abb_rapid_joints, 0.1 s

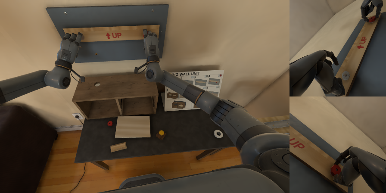R joints 42 33 -46 69 -93 -55 135, 757 -117 517, 100 -5 0, 0 2 100, 14, tips 10 24 123, 25 64 124, 6 45 64, -14 43 57. L joints 64 66 -85 72 -90 -57 150, 753 229 519, 100 -6 0, 3 50 -87, 25, tips 17 -18 107, 27 -75 109, 6 -44 74, -13 -40 67. Torso joints 702. Base. Head -9 52. Camera 125 -10 810, 61 -10 -78, -15 -99 0
T_ROB_R: MoveAbsJ [42.3,32.7,-46.1,68.8,-92.7,-54.8,134.5], vmax, fine, tool0;
T_ROB_R: g_MoveTo 13.8;
T_ROB_R: Set_thumb [10.0,24.2,122.6];
T_ROB_R: Set_index [25.1,64.4,124.3];
T_ROB_R: Set_middle [5.6,44.6,63.6];
T_ROB_R: Set_ring [-13.5,42.5,56.7];
T_ROB_L: MoveAbsJ [64.4,65.5,-85.3,72.1,-90.4,-56.8,150.2], vmax, fine, tool0;
T_ROB_L: g_MoveTo 25.2;
T_ROB_L: Set_thumb [17.1,-17.6,107.3];
T_ROB_L: Set_index [26.5,-75.0,109.3];
T_ROB_L: Set_middle [5.6,-43.7,74.5];
T_ROB_L: Set_ring [-13.1,-40.3,66.6];
Set_torso [702.1];
Set_base [0.0,0.0,0.0];
Set_head [-8.7,51.7];

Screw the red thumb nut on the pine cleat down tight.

T_ROB_R: MoveAbsJ [41.8,31.4,-45.3,68.6,-91.8,-56.0,134.9], vmax, fine, tool0;
T_ROB_R: g_MoveTo 0.3;
T_ROB_R: Set_thumb [26.0,55.3,111.5];
T_ROB_R: Set_index [22.2,34.7,110.5];
T_ROB_R: Set_middle [5.6,44.7,63.6];
T_ROB_R: Set_ring [-13.5,42.8,56.7];
T_ROB_L: MoveAbsJ [64.5,65.5,-85.3,72.2,-90.3,-56.8,150.1], vmax, fine, tool0;
T_ROB_L: g_MoveTo 25.4;
T_ROB_L: Set_thumb [17.0,-17.6,107.3];
T_ROB_L: Set_index [26.8,-75.2,109.8];
T_ROB_L: Set_middle [5.6,-43.8,74.6];
T_ROB_L: Set_ring [-13.3,-40.3,65.9];
